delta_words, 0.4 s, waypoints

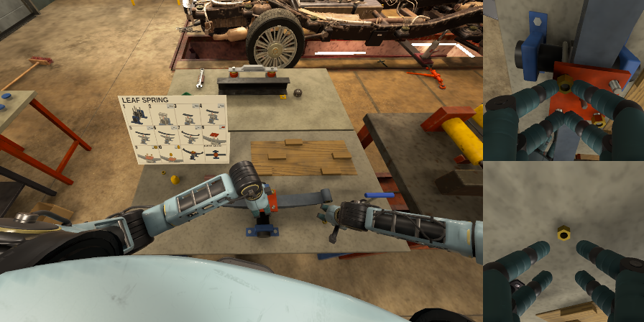R 349 724 202, 14 96 26, -88 0 47, 26, tips 18 -21 131, 19 21 131, -19 20 131, -19 -20 131. L 69 612 212, 28 96 3, -14 1 99, 11, tips 18 15 130, 19 -12 130, -19 -5 128, -19 7 128. Base. Head 12 57. Camera 775, 0 84 54, 100 0 0

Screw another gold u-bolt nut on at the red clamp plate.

R right 0 open 1t500500500i500500500m500500500r500500500 L left 6 down 3 near 13 cw 49 close 11t500492497i500512495m500505498r500495498 B500500500 E499500
